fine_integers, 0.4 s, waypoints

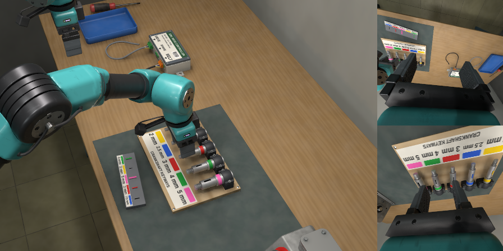R 700 -72 118, 10 0 -99, 0 100 0, 51. L 494 194 337, 0 0 -100, 0 100 0, 94. Camera 387 -889 1091, 26 65 -72, 93 -38 -1
69970,-7152,11750,31,30381,-63,5050,49351,19429,33744,-3,-31416,8,9400

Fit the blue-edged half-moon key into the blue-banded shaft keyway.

67844,-8417,14967,40,30418,-92,5050,49354,19427,33743,-1,-31418,2,9400
